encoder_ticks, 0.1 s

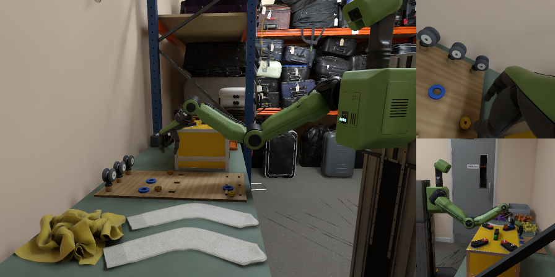R joints 52 18 71 -88 18, 692 -348 117, 0 0 -100, 88 -48 0, 25, tips 15 20 124, 16 75 125, 7 44 74, -10 40 66. Torso joints 634. Base. Camera 704 723 391, -16 -97 -20, -99 17 0
2640,2250,2851,1041,2255,25,15,20,124,16,75,125,7,44,74,-10,40,66,634,0,0,2048

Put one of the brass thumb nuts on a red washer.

2607,2248,2836,1089,2265,24,15,19,124,16,75,125,7,44,74,-10,40,65,634,0,0,2048
